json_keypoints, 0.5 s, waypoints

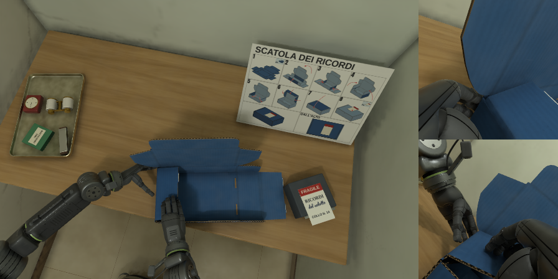R 533 -70 868, 43 27 -86, 77 40 51, 64, tips 14 3 105, 18 77 105, 4 82 105, -11 89 103, -23 79 90. L 628 6 841, -8 -89 -45, -99 1 16, 81, tips 13 10 103, 17 -88 104, 4 -89 105, -11 -90 103, -24 -88 86. Base. Camera 495 -219 1769, 32 10 -94, 27 -96 -1
{"right": {"points": [481.0, -102.5, 971.4, 500.6, -87.2, 846.7, 565.0, -53.8, 889.2], "thumb": [13.7, 3.1, 104.6], "index": [17.6, 77.3, 105.3], "middle": [4.1, 82.3, 105.1], "ring": [-10.7, 89.0, 102.7], "little": [-23.2, 79.5, 90.0]}, "left": {"points": [637.2, 112.9, 895.4, 578.2, 6.4, 849.4, 677.5, 5.9, 833.3], "thumb": [13.0, 10.3, 103.2], "index": [17.1, -88.1, 104.3], "middle": [3.8, -89.3, 105.2], "ring": [-10.7, -90.5, 102.5], "little": [-24.1, -87.9, 85.8]}, "base": [0.0, 0.0, 0.000]}

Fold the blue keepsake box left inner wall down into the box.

{"right": {"points": [484.4, -96.5, 972.2, 504.0, -86.4, 846.5, 571.0, -51.4, 889.9], "thumb": [12.7, 2.2, 104.5], "index": [17.6, 80.3, 105.3], "middle": [3.3, 82.0, 105.2], "ring": [-10.6, 90.2, 101.7], "little": [-23.2, 81.3, 89.7]}, "left": {"points": [632.2, 110.3, 896.5, 573.3, 6.2, 845.4, 673.3, 3.3, 835.0], "thumb": [13.1, 10.2, 103.3], "index": [18.4, -79.6, 106.5], "middle": [3.9, -90.2, 105.3], "little": [-24.1, -88.0, 85.9]}}
